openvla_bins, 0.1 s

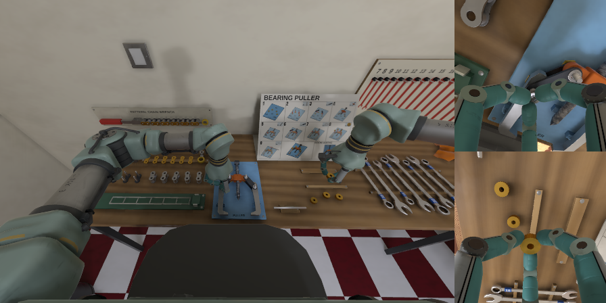R 381 88 557, 0 69 73, 40 -67 63, 19, tips 0 -17 146, 15 9 147, -16 9 146. L -28 129 592, 0 69 73, 51 -63 59, 9, tips 0 15 132, 7 -4 132, -12 -8 133. Base. Head 0 46. Camera 566, 0 -69 -73

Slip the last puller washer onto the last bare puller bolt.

128 128 128 128 128 128 7 128 128 128 128 128 128 128 128 128 128 128 128 128 128 128 0 128 128 128 128 128 128 128 128 128 128 128 128 128 128
